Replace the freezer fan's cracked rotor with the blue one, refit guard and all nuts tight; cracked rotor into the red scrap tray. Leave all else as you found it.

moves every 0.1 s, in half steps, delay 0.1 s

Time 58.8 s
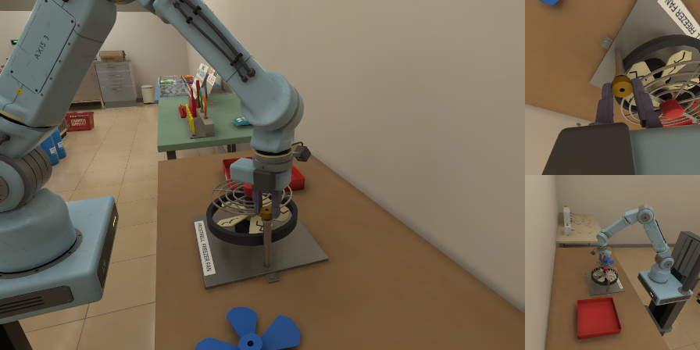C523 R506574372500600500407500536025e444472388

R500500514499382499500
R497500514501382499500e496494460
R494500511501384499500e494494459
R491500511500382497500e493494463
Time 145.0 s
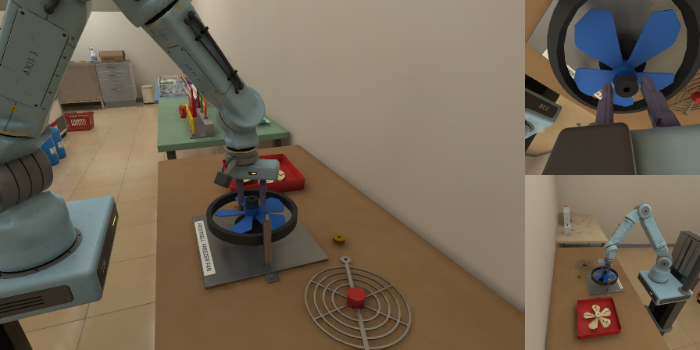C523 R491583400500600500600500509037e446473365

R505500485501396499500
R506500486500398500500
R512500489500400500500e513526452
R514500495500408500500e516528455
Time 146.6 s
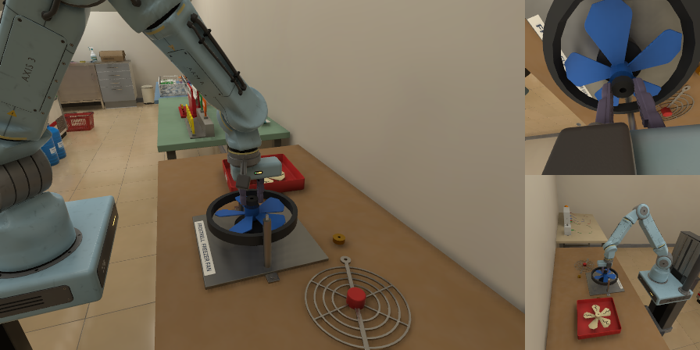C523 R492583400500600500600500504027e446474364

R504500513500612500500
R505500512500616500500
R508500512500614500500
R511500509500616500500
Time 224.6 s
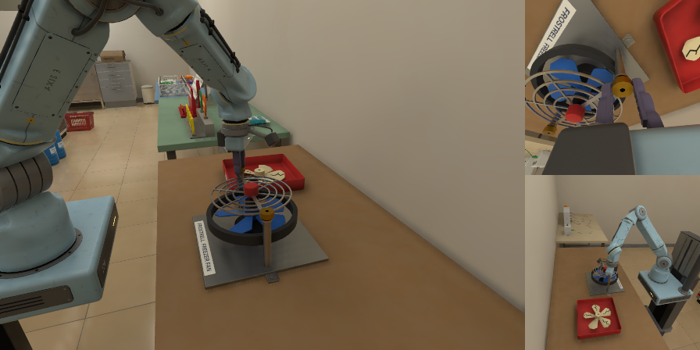C523 R486574423500600500532500595025e451477366

R491500505501594501500e475472540
R491500508500604500500
R493500510500606500500
R494500511500606500500
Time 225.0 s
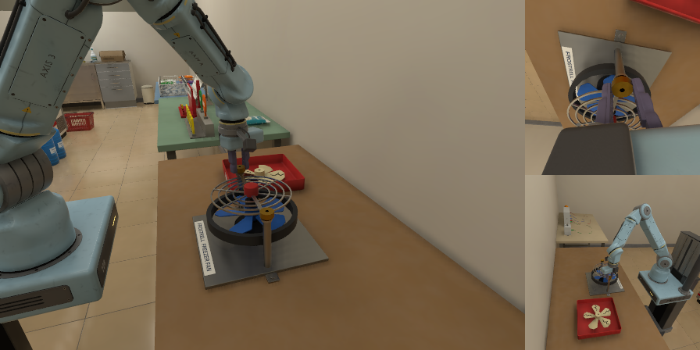C523 R485574424500600500583500555025e447473373

R497500511499608501500
R500500511501612501500
R502500511500610500500
R505500512499612501500
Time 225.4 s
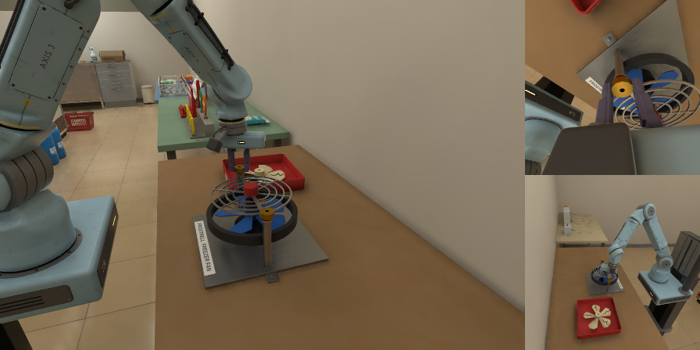C523 R484574427500600500597500476025e442470381

R507500510501614501500e492496529
R508500509501616501500e493498528
R511500506501618501500e493498531
R511500503501618501500e493500531
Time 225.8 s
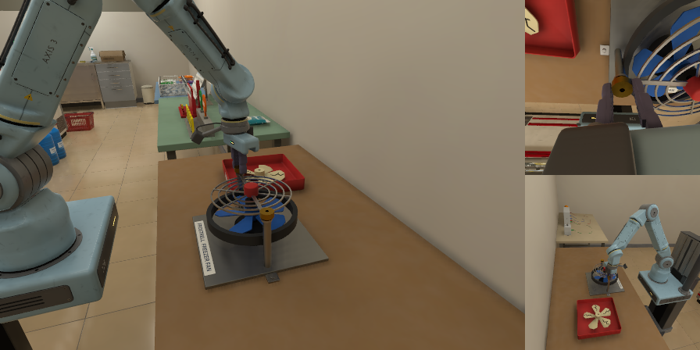C523 R486574429500600500534500406025e439468391

R513500502501618501500e492500529
R513500499501616501500e493500528
R512500495501618501500e492500527
R510500493501618501500e491500525
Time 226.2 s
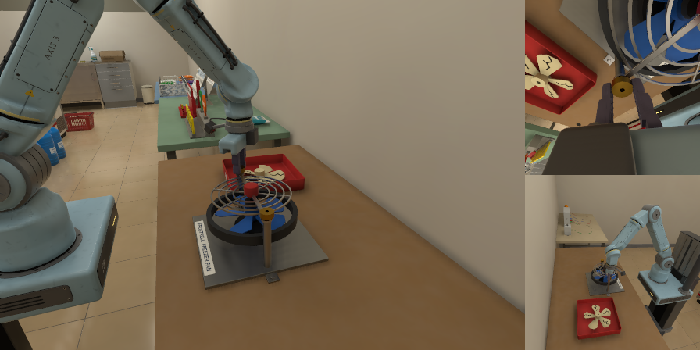C523 R488574429500600500458500409025e438468396

R507502490501620501500
R506502489501620501500
R503502489501616501500
R502502487501616501500
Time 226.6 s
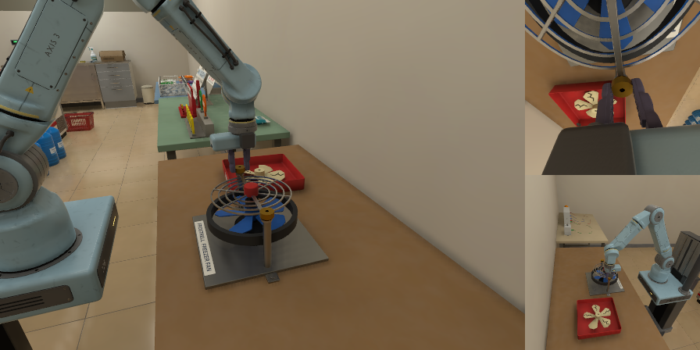C523 R490574427500600500403500477025e435468402

R499502487500616500500
R495502488500618500500
R493502490501610501500e487500521
R493502493501596501510e489500518
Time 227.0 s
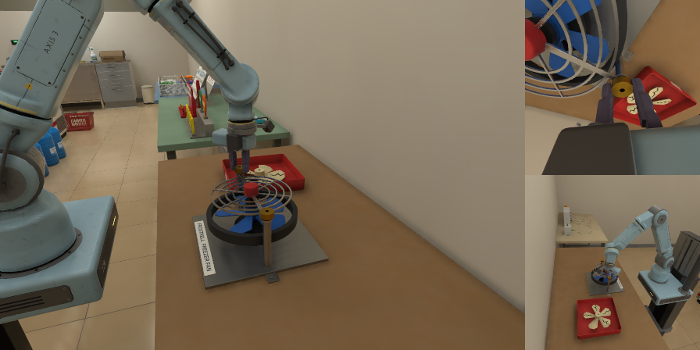C523 R489574424500600500426500568025e431468409

R493502496501566501500e491500514
R496500498501528501500e497500506
R497500500
hold
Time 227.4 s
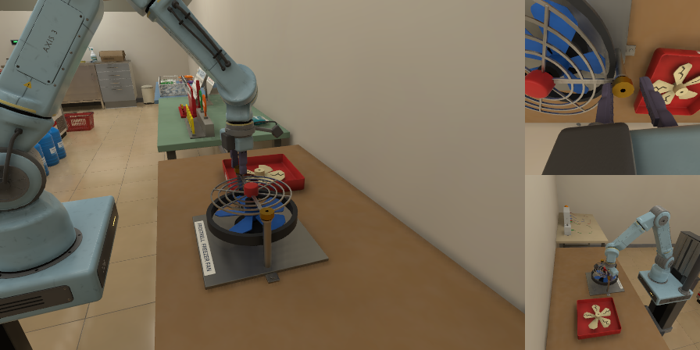C523 R489575423500600500450500587035e430468411

hold
R506500500500466500500
R511500500500430500500
R514500506499404499500
R511500512499390499500
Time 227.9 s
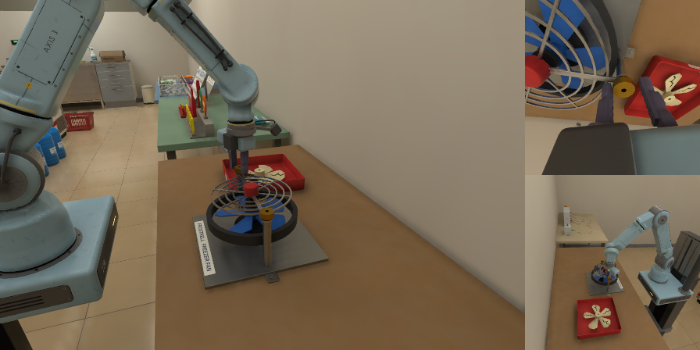C523 R490575423500600500424500564035e432468408

R507500516500382500500
R502500517500382500500e520502468
R498500518500382500500
R495500515500384500500
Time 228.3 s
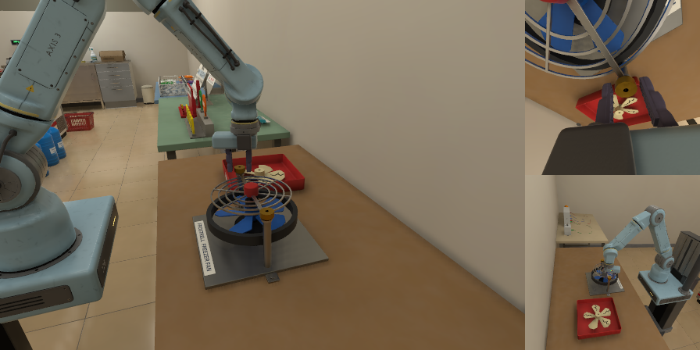C523 R491575427500600500402500481035e436468402

R491500514500384500500
R487500512500384500500
R484500509500382500500
R484500507500382500500
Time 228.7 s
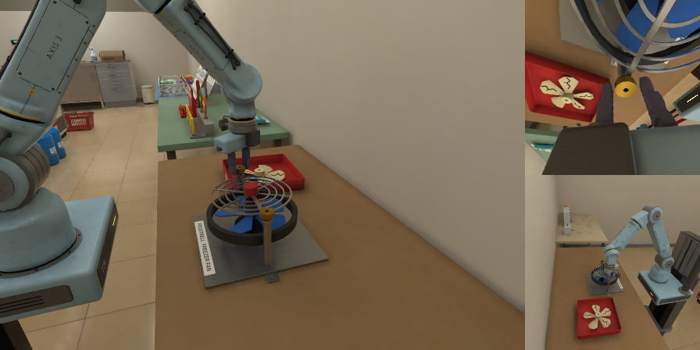C523 R489575430500600500452500412035e438469397

R483500502500380500500
R482500498500382500500e508500462
R483500494500384500500
R486500491501384499500
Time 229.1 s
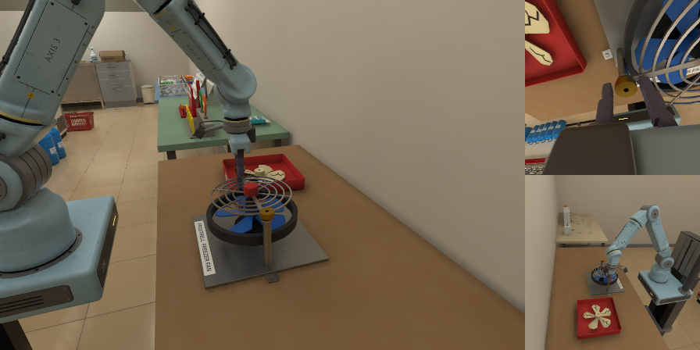C523 R485575430500600500539500408035e440469389

R486500488501384499500
R491500484500388500500
R495500483500386500500
R499500484500388500500
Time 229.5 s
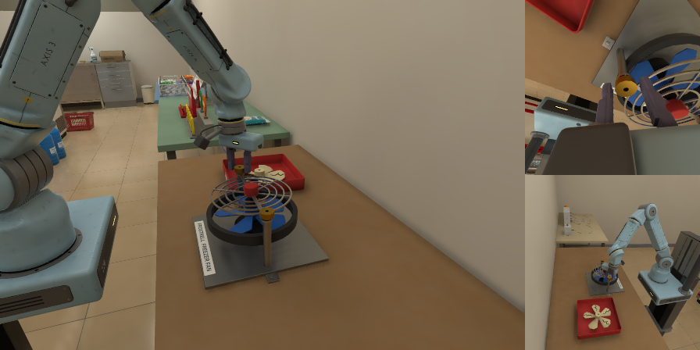C523 R483575428500600500592500460035e441469384

R501500483500388500500e517512457
R503500486500392500500e519516455
R508500488500400500500
R510500493500412500481
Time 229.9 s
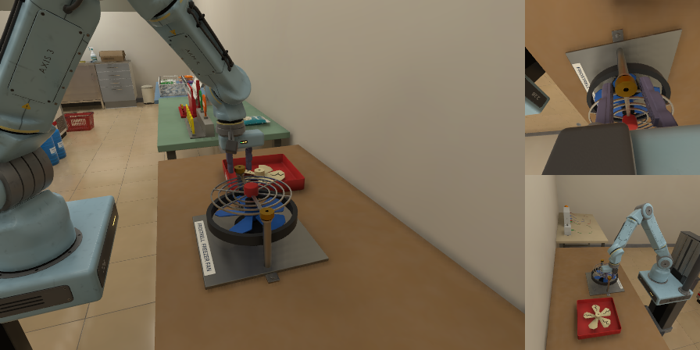C523 R483575424500600500587500550035e446472373

R510500496500440500500
R507500502501474499500
R501500501500496500500
R500500503500508500500
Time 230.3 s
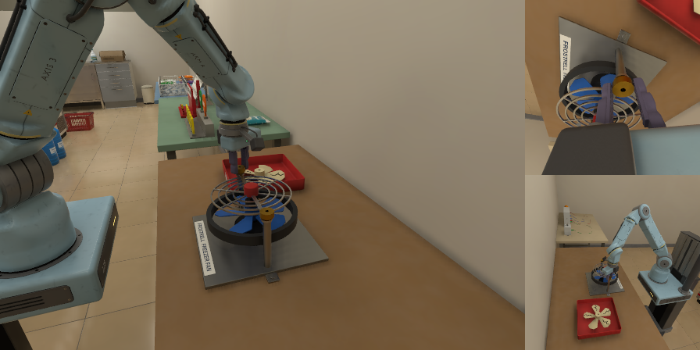C523 R485575424500600500564500577027e448474371

R498500504500526500500
R497500506500550500500
R496500507500576500500
R495500510500594500500
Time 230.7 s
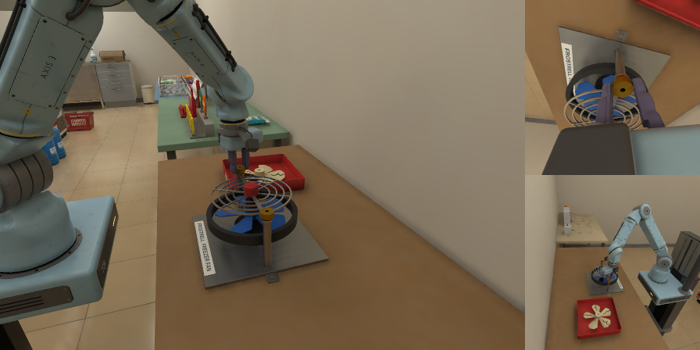C523 R485575424500600500578500563026e446473373

R498500513500606500500
R501500513500610500500
R502500511500610500500e489492532
R505500512500612500500
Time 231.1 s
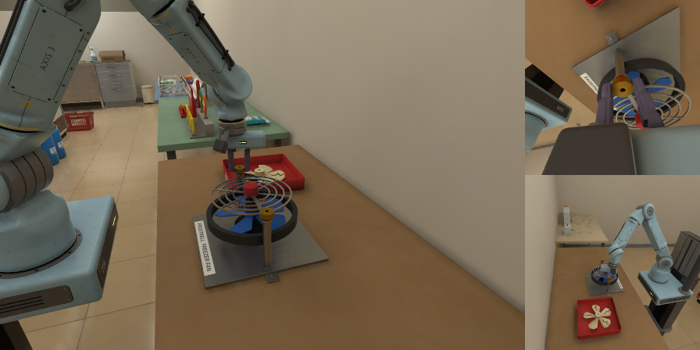C523 R484575426500600500600500492026e443470380

R507502510500614500500
R511502509500616500500
R511502506499618501500
R514502503500616503500
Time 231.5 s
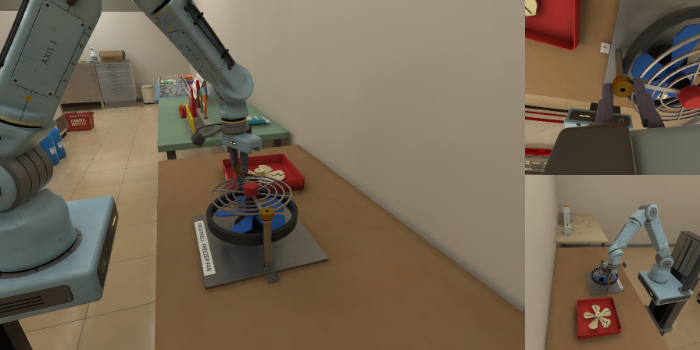C523 R485575429500600500549500413026e440468390

R514502500501618501500
R514502498500618500500
R512502495500618500500e492500524
R512502492500616500500e494500520
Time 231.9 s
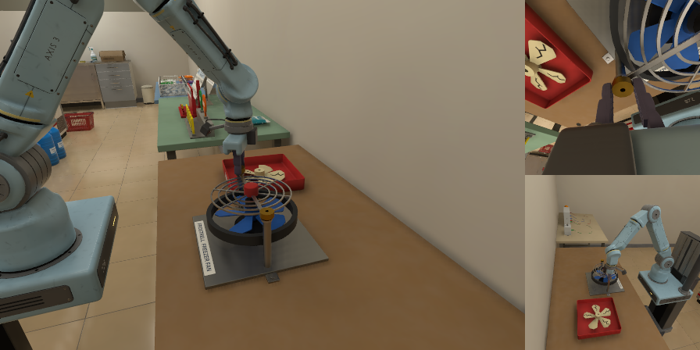C523 R488575429500600500473500404026e438468396

R509502489500618500500
R506502489500618500500
R503502486501616501500
R500502486501618501500
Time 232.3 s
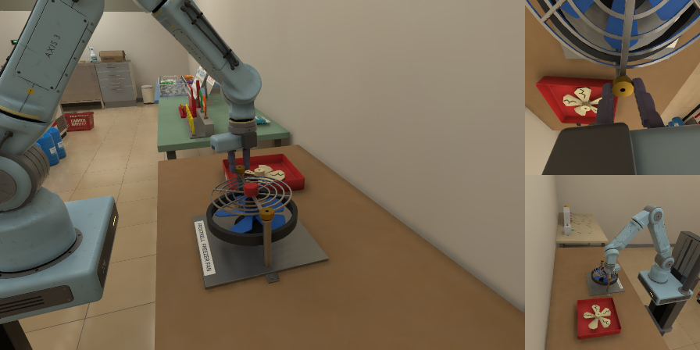C523 R490575427500600500404500471026e435468402

R498502486499618501500
R493502487499618501500
R492502488499614501500
R490502493501596501500e488500519
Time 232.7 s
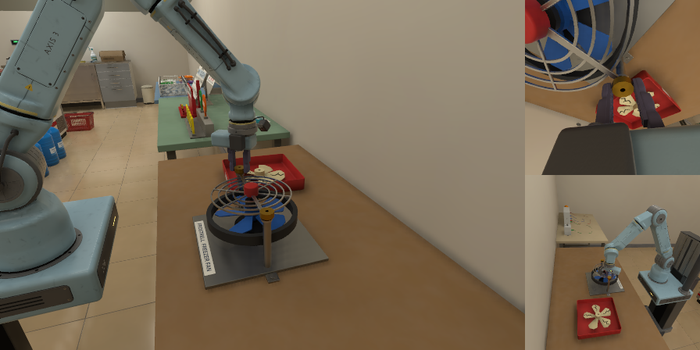C523 R490575424500600500417500555026e431468409

R493502496501574501510e492500512
R496502498500540503509
hold
R499500501500500500500
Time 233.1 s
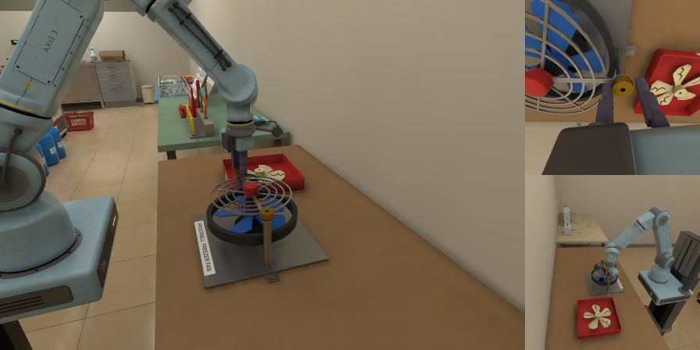C523 R489575423500600500450500587035e430468411

R499500501
hold
hold
R504500502500458500500
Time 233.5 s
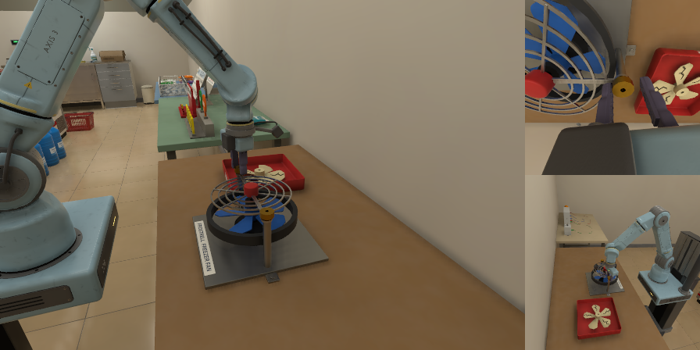C523 R489575423500600500450500587035e430468411

R511500503500416500500
R512500508500394500500
R511500512500386500500
R505500517500382500500
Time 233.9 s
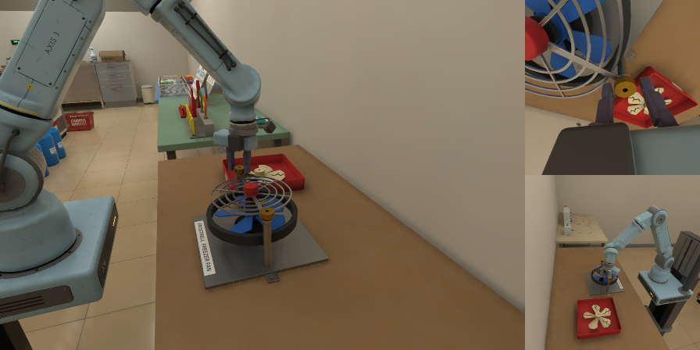C523 R491575425500600500405500531035e434468406

R502500517500382500500e518502469
R497500517500382500500e517502468
R492500515500382500500
R490500515500384500500
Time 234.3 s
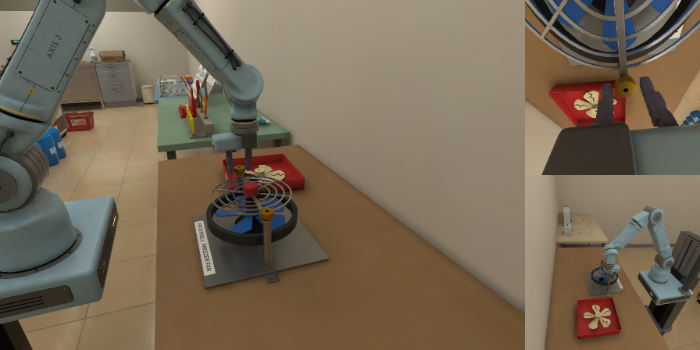C523 R491575429500600500416500445035e437469400

R487500512500382500500
R484500507500382500500
R484500504500384500500
R484500501500382500500
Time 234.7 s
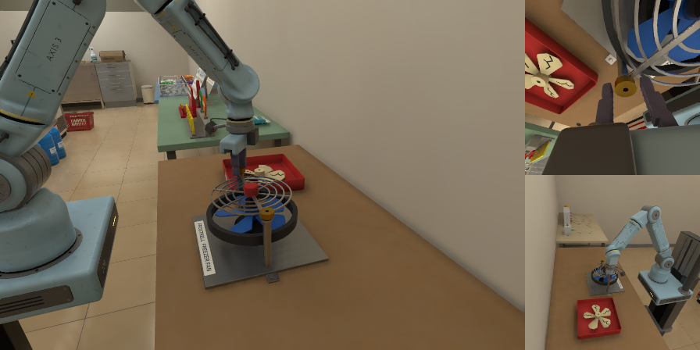C523 R487575430500600500490500400035e439469395

R483500497500382500500e510500464
R482500492500382500500e510500461
R485500490500384500500e508502462
R489500488500386500500
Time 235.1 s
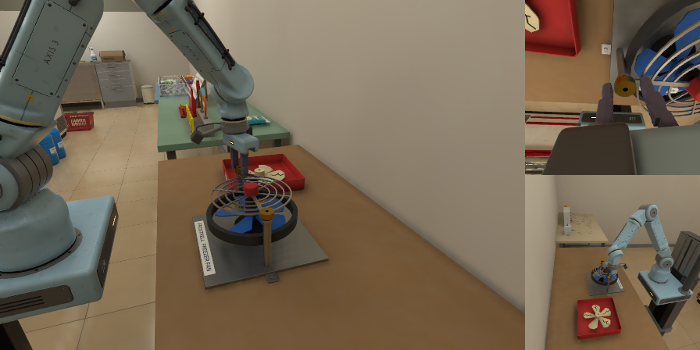C523 R484575429500600500572500431035e441469387

R492500486501388499500
R496500484501390499500
R499500484500392500500
R502500485500392500500
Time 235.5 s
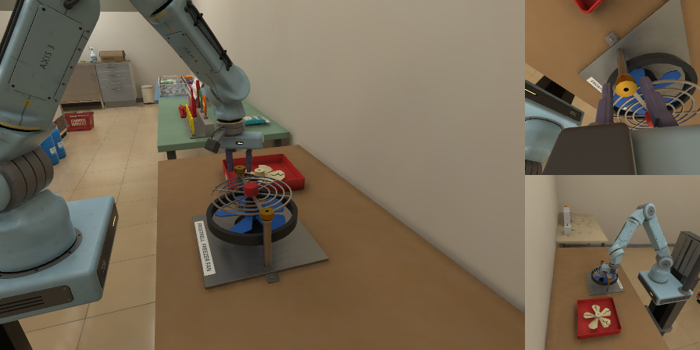C523 R483575426500600500600500506035e443470379

R503500483500392500500
R508500485500396500500e521518458
R510502488500396500500e526524457
R513502491500400500500e527528458
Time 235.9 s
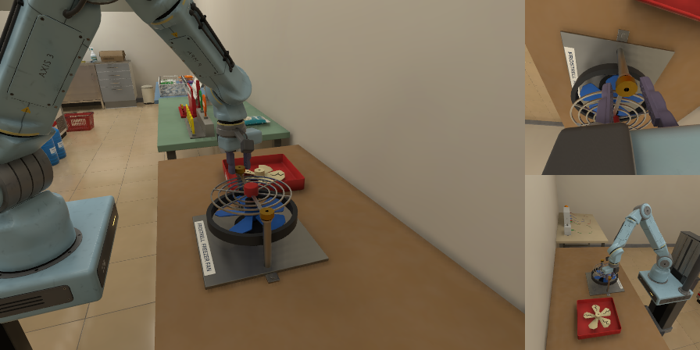C523 R484575423500600500564500577035e447474370

R511500498500406500500e525526465
R513500502500422500481
R507500504500458500500
R501500504
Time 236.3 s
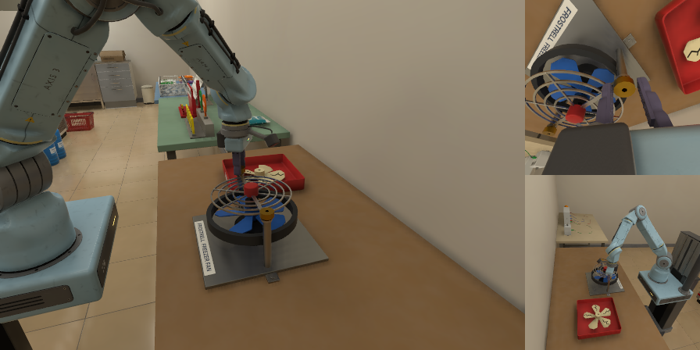C523 R487575423500600500516500599028e451478365

R499500501500504500500
R497500503500518500500
R494500503500548500500
R493500504500576500500
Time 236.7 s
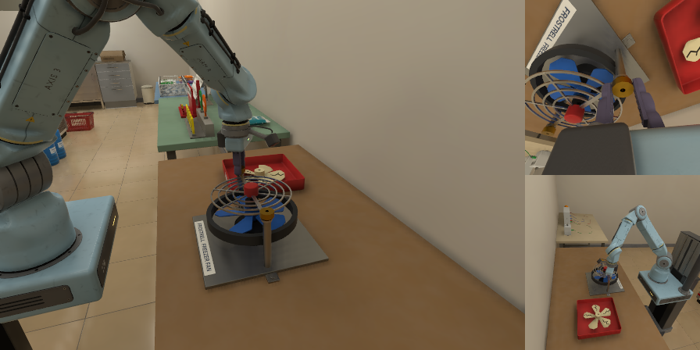C523 R486575423500600500531500595026e451477367

R490500507500594500500e473472542
R491500508500602500500e470472547
R493500510500608500500
R495500513500608500500
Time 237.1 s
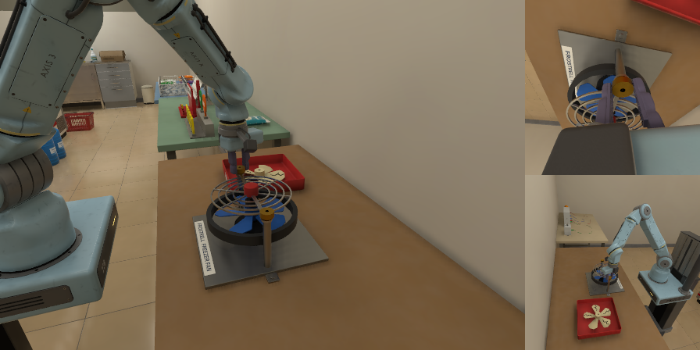C523 R484575425500600500588500547026e445472375

R498500513500608500500
R501500513500610500500
R502500511500612500500
R505500512500612500500
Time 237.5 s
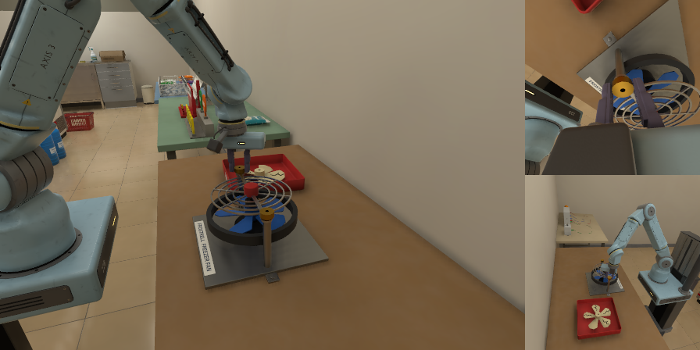C523 R484575427500600500594500467026e442469384

R507500510500614500500
R510500507500616500500
R511500506500618503500e495500530
R513500502500616503500e496500525
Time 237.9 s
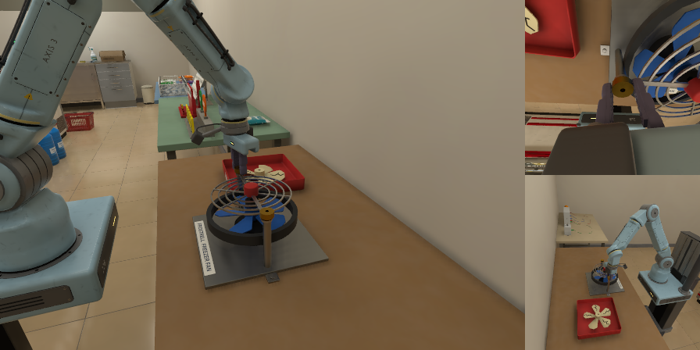C523 R486575429500600500535500406026e439468391

R513500499500618500500e493500528
R513500496500618500500
R512500495500618500500
R510500490500618500500
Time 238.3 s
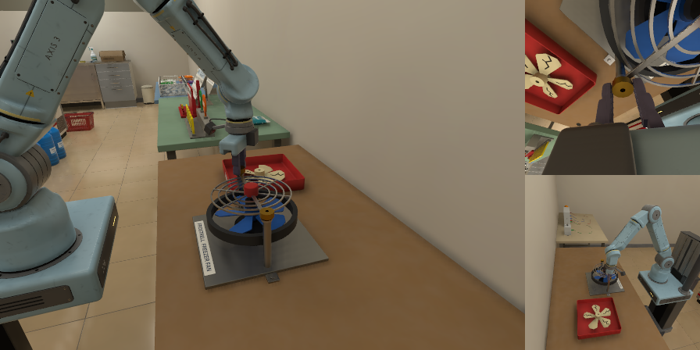C523 R489575429500600500449500414026e437468398

R509500489500618500500
R505500487501620501500
R502502487501618501500
R500502486500620500500
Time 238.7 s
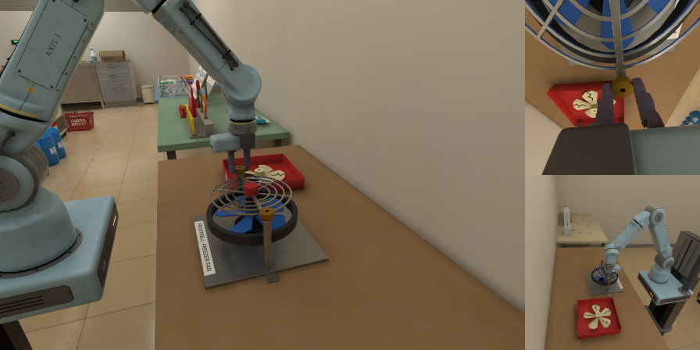C523 R490575427500600500401500485026e435468404

R496502487499612501500
R496502490500596503500e489500518
R495502491501578501500e492500512
R495500494500566500500e491500514
